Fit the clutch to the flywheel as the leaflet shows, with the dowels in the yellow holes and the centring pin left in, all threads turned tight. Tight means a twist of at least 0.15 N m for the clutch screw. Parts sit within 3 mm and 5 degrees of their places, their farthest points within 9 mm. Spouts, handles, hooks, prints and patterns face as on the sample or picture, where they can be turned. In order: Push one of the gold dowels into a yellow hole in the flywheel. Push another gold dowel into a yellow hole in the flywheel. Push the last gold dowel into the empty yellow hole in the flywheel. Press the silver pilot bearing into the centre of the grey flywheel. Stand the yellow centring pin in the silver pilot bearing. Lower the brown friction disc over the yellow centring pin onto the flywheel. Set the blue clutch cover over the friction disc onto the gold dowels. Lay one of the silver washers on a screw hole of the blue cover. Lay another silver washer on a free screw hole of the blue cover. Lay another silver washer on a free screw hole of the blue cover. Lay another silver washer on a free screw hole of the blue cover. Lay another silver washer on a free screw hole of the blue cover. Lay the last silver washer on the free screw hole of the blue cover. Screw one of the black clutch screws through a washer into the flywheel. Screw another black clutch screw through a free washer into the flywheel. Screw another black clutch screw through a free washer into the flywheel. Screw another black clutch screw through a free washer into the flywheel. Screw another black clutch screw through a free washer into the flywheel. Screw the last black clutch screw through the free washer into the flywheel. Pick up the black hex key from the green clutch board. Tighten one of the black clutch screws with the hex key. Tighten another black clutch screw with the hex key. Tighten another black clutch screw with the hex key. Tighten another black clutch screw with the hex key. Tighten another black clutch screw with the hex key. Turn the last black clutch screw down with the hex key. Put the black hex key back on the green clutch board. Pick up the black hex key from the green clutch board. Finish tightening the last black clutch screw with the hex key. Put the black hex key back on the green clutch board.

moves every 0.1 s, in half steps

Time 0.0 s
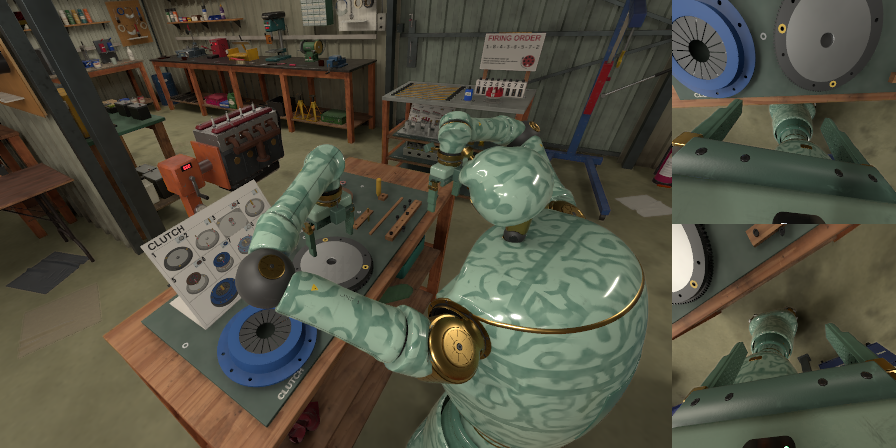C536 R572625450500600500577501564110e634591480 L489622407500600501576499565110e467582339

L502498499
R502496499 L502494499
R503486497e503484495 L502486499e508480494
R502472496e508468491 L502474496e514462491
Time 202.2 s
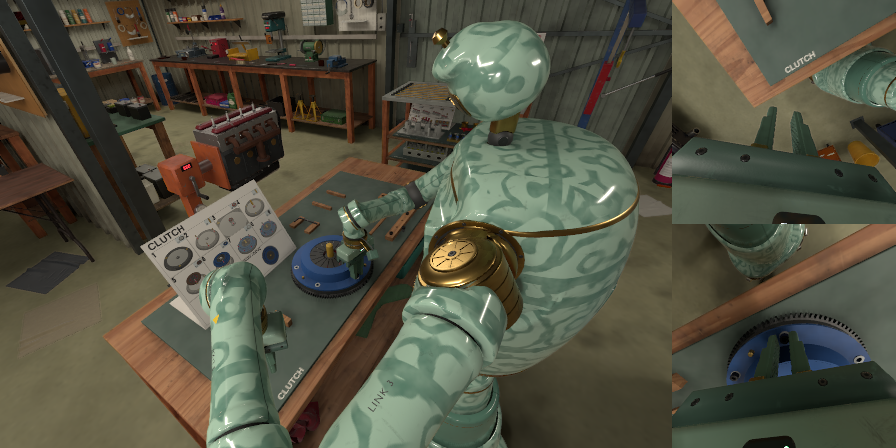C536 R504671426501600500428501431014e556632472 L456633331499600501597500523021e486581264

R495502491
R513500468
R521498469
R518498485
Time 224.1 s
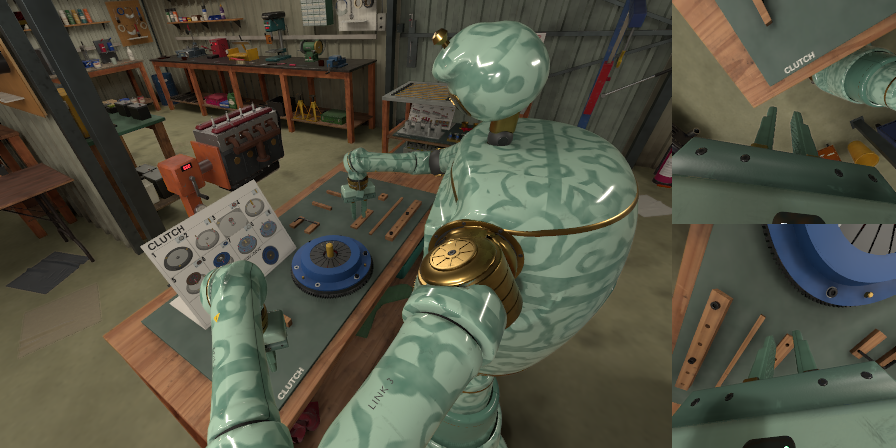C536 R513660489500600501402500478025e584615498 L457633332499600501597500523021e486581264

R597508544499528498500
R597510544499528498500e598456514
R597510544500528497500
R596512542502528499500
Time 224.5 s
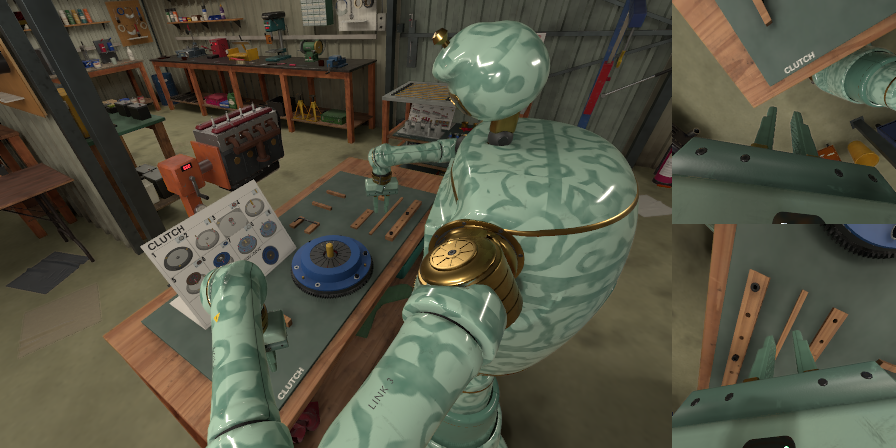C536 R532662497500600501400500497025e606605502 L457633332499600501597500523021e486581264

R594516541500528500500
R590516539499526498500
R581516537499522498500
R559512526500516500500
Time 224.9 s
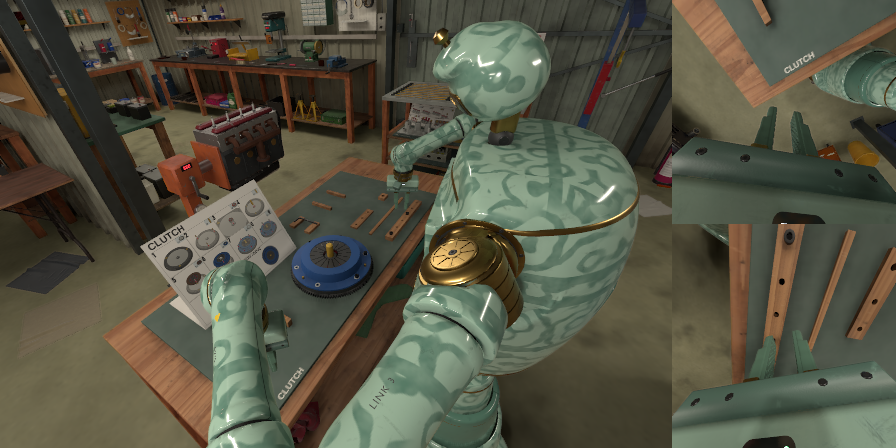C536 R554666507501600501402501518025e617577505 L457633332499600501597500523021e486581264

R540508519500512500500
R522502510
hold
hold
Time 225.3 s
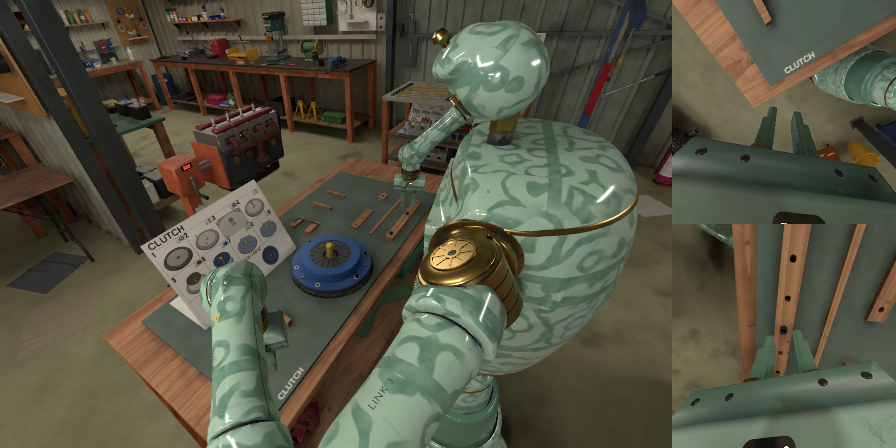C536 R559667510500600501403500523025e614565506 L457633332499600501597500523021e485581264

hold
hold
hold
R502516499
R502530499
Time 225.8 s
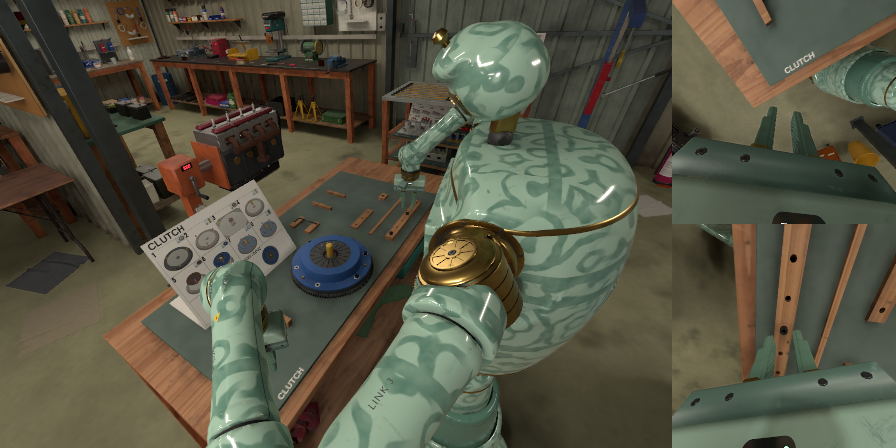C536 R559668509501600501403501523025e615567506 L457633332499600501597500523021e485581264

R500532500
R500528500
R500520500
R502512499
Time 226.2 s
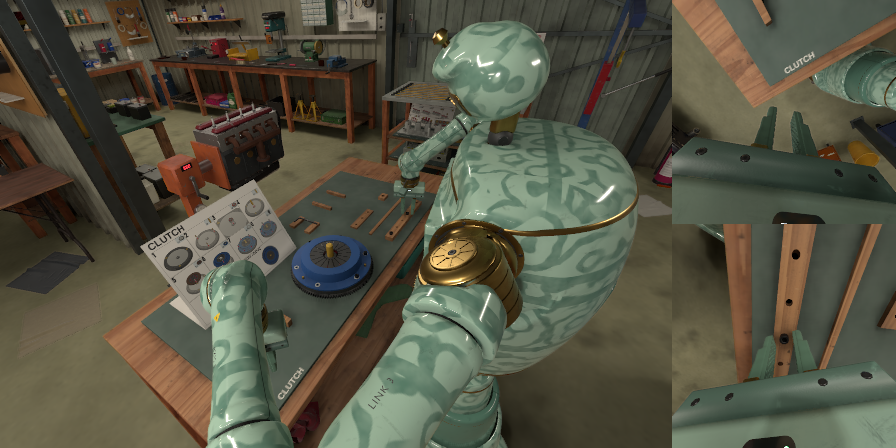C536 R559674509501600501403501523025e617577505 L457633332499600501597500523021e485581264

hold
hold
R500500500500502500475
hold
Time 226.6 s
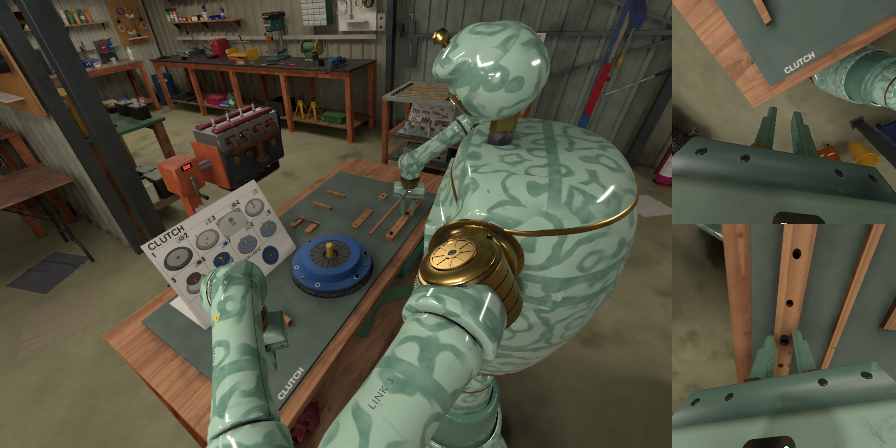C536 R559675509501600501403501524012e618578505 L457633332499600501597500523021e485581264

hold
hold
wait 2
R499486498
R499474498
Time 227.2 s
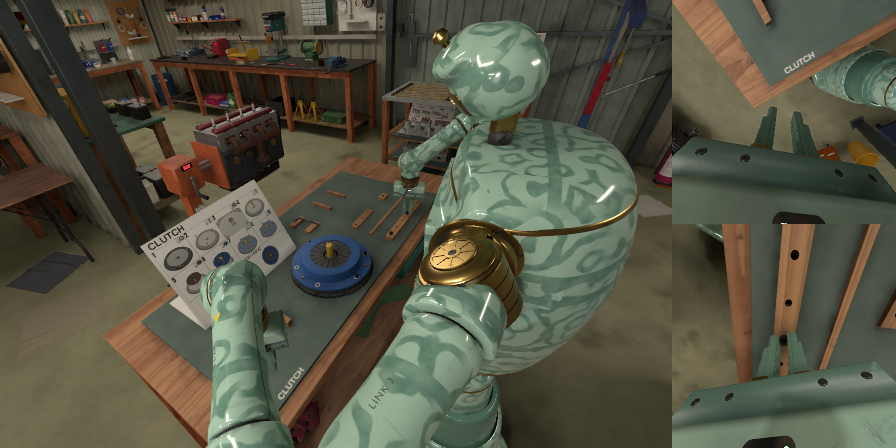C536 R559673509501600501403500524011e617577505 L457633332499600501597500523021e485581264

R496464493
R487460482
R465464462
R448472442500502500500
